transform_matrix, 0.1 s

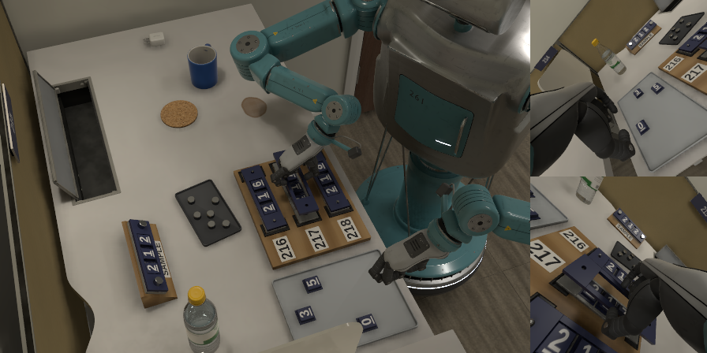R 488 -153 53, 0 0 -100, 87 -49 0, 27, tips 17 18 108, 16 76 107, 6 45 63. L 600 188 158, 0 0 -100, -87 49 0, 22, tips 16 -21 107, 16 -73 108, 7 -44 74. Base. Camera 1214 386 1228, -46 -40 -79, -66 75 0
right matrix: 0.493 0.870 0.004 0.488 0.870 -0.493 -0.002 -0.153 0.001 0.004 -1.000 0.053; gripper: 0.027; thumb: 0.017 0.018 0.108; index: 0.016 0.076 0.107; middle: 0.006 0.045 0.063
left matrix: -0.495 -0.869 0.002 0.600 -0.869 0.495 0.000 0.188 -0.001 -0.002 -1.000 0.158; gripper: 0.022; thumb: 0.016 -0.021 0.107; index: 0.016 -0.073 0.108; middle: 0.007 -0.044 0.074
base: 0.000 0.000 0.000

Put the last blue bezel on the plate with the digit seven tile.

right matrix: 0.491 0.871 0.003 0.488 0.871 -0.491 0.002 -0.153 0.003 0.002 -1.000 0.049; gripper: 0.011; thumb: 0.017 0.036 0.102; index: 0.019 0.057 0.100
left matrix: -0.495 -0.869 0.002 0.600 -0.869 0.495 -0.001 0.188 0.000 -0.002 -1.000 0.158; index: 0.016 -0.072 0.108; middle: 0.007 -0.044 0.073
